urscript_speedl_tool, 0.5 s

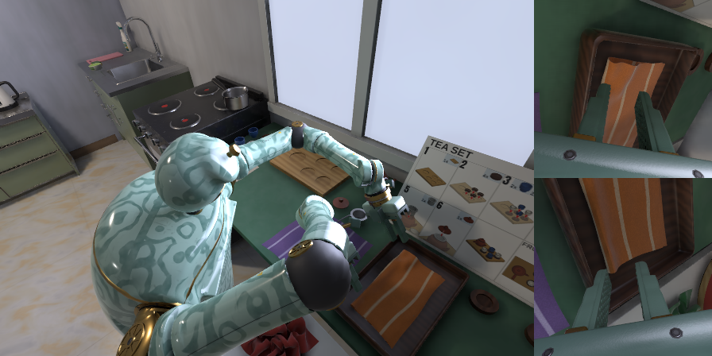R 138 666 354, 38 80 -46, 50 -60 -62, 27. L 302 666 487, 38 80 -47, 52 -61 -61, 27. Base. Camera 1519, -8 64 77, 99 12 0

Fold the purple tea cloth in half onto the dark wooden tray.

speedl(in_tool([-0.014, -0.017, -0.062, 0.22, 0.00, 0.00]), a=5) # right
rq_move(163) # right
speedl(in_tool([-0.015, -0.017, -0.062, 0.20, -0.01, 0.01]), a=5) # left
rq_move(167) # left
set_base([0.000, 0.000, 0.000])
